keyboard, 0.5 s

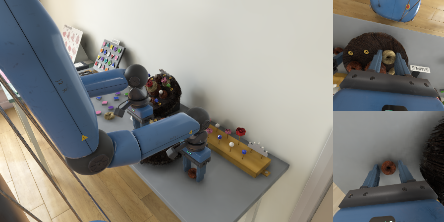R 81 605 542, 0 100 0, -64 0 77, 51. L -102 514 655, 0 100 0, -64 0 77, 37. Camera 620, -1 54 84, 100 2 0

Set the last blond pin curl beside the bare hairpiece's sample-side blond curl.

R> f1 x19 L> z31
